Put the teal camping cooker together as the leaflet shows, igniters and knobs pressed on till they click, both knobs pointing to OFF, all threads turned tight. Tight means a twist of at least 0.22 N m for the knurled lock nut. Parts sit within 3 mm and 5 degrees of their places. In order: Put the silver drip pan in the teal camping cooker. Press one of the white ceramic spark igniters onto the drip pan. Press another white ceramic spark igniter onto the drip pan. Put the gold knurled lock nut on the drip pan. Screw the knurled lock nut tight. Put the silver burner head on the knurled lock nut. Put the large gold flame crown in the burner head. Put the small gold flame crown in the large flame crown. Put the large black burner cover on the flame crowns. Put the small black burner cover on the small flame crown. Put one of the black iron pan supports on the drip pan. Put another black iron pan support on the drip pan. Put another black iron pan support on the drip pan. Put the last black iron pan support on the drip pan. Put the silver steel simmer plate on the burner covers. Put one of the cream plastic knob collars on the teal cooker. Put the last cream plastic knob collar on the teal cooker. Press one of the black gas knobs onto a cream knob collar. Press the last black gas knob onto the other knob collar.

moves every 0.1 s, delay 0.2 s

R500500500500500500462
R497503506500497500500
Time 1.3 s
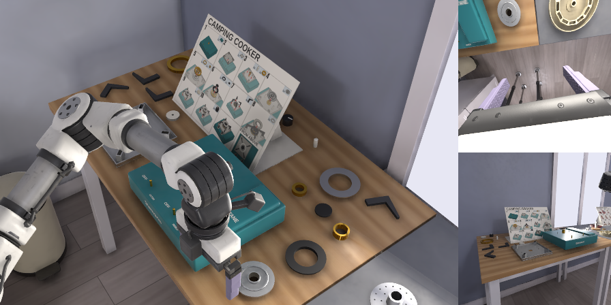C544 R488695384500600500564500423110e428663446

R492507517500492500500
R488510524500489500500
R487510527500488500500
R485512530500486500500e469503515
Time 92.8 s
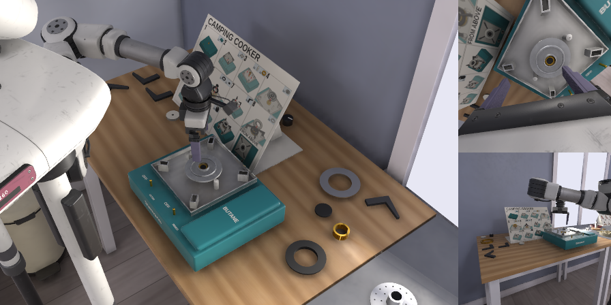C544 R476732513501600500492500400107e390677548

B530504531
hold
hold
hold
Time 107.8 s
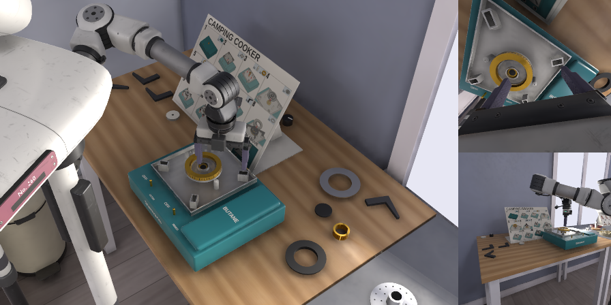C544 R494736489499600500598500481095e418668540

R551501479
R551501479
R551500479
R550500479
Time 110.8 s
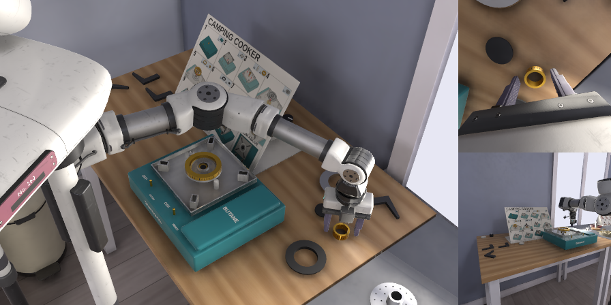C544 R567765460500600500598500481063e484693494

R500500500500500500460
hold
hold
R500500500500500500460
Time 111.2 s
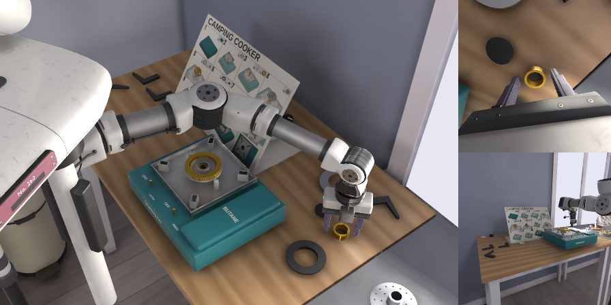C544 R567765460500600500598500481057e484692494

R500500500500500500490
R500500500500500500490
R500500500500500500490
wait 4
R500489500
R500476500
R500464501
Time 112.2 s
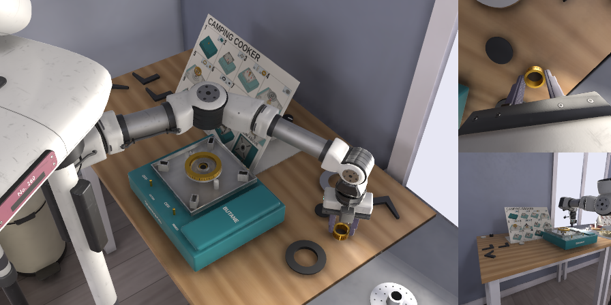C544 R567765460500600500598500481040e484692494

R497459502
R486456506
R474457511
R462467516
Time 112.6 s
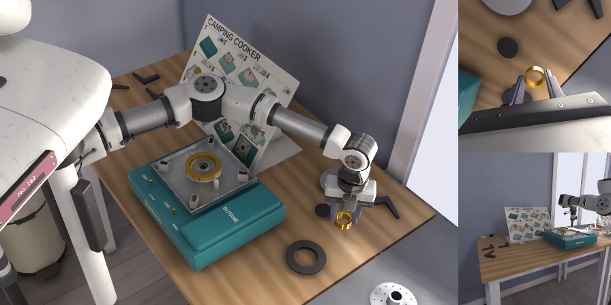C544 R566750461501600500598499481040e482683497

R454479519
R449489522
R447493522499500501500
R446496522
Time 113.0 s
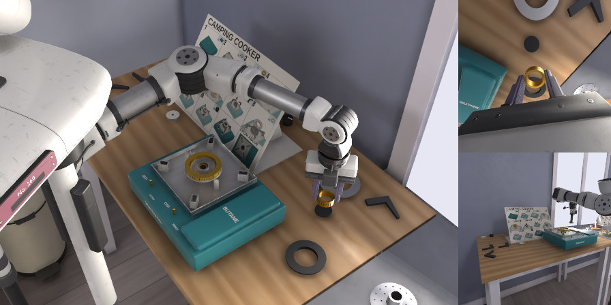C544 R549738467501600501598499481040e468674514

R446496522
R447496523
R447496522
R446497522
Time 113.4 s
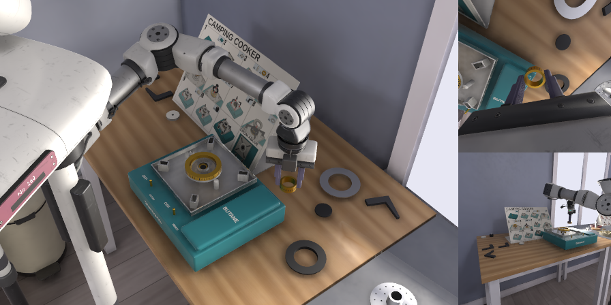C544 R527736476501600500598499481040e450670528

R446497522
R447497522
R447497522e443493515
R449499521
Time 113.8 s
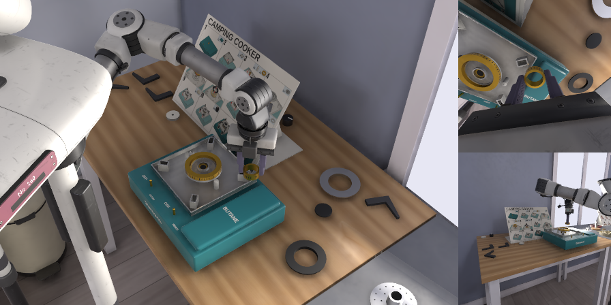C544 R505734485501600500598499481040e428668537

R452501520
R463505515
R475508510
R488507505
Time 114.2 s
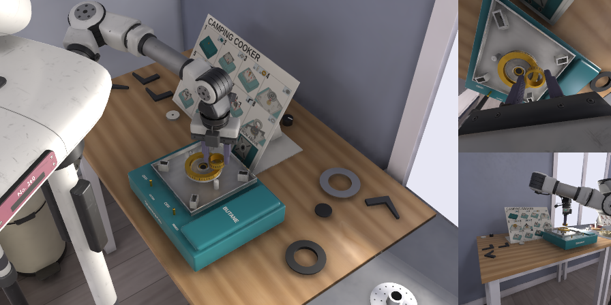C544 R486734492501600500598500481040e410667540

R496503502
hold
R500500500
hold
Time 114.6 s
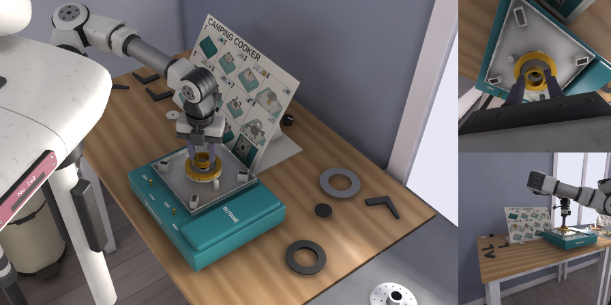C544 R479737495500600500598500481040e403668541

R500502499
R501504498
R501506499
R500507499
R500507500
R500506500
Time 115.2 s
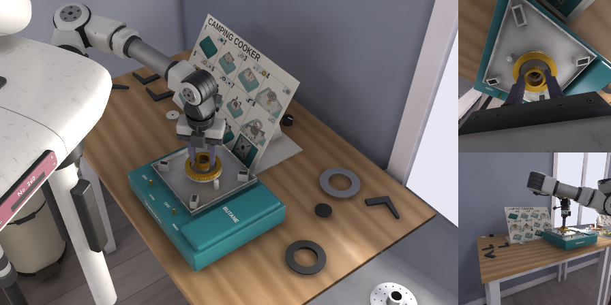C544 R480738494500600500598500481040e404669541

R500504500
hold
hold
hold
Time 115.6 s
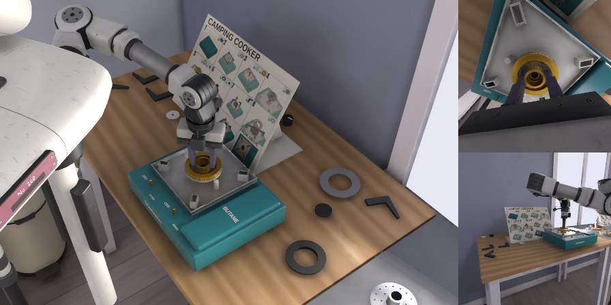C544 R480741494500600500598500481040e404670541

R500500500500500500510
R500500500500500500504
hold
hold
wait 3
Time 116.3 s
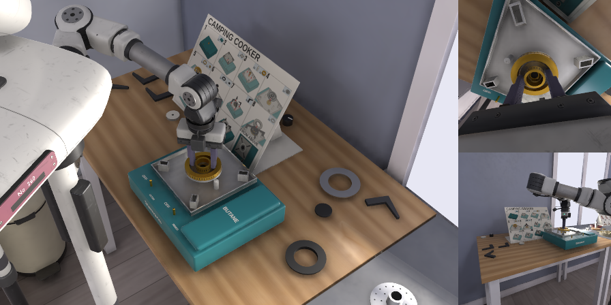C544 R480741494500600500598500481044e404670541

hold
R500488499
R503478497
R518479485
R533489472500500500540
R542496464500500501540
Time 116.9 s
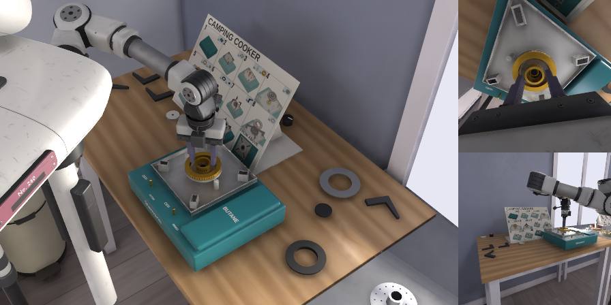C544 R481735493500600500598500481044e407667540

R543498463500500500540
R543499462500500499540
R543500462500500499540
R543501462500500500540
